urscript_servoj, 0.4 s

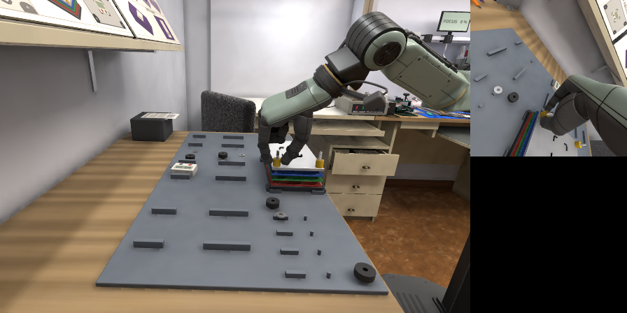R joints -33 5 105 -30 -80 19, 559 185 84, 6 -29 -96, 99 10 3, 4, tips 20 40 149, 21 74 151, 8 53 81, -13 50 71. Torso joints 709. Base. Camera 570 716 281, 14 -92 -36, -99 -16 3
servoj([-0.5691, 0.0958, 1.8298, -0.5235, -1.4047, 0.3257])
rq_move(246)
set_thumb([0.020, 0.040, 0.149])
set_index([0.021, 0.074, 0.151])
set_middle([0.008, 0.053, 0.081])
set_ring([-0.013, 0.050, 0.071])
set_torso([0.709])
set_base([0.000, 0.000, 0.0000])

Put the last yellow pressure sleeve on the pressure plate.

servoj([-0.5689, 0.0950, 1.8288, -0.5240, -1.4025, 0.3265])
rq_move(220)
set_thumb([0.020, 0.030, 0.148])
set_index([0.021, 0.078, 0.150])
set_middle([0.008, 0.053, 0.086])
set_ring([-0.013, 0.048, 0.079])
